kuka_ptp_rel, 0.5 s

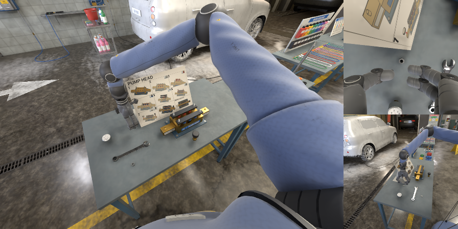R joints 101 10 -114 98 -67 7 -26, 714 91 57, 0 0 -100, -92 -40 0, 28, tips 0 -26 158, 15 24 160, -15 25 160. Torso joints 719. Base. Head -15 46. Camera 136 -23 696, 67 -18 -72, -26 -97 0

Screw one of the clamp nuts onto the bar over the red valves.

PTP_REL {A1 -2.36, A2 0.46, A3 -2.24, A4 -1.11, A5 2.14, A6 -2.11, A7 -0.84}
GRIP(28.1)
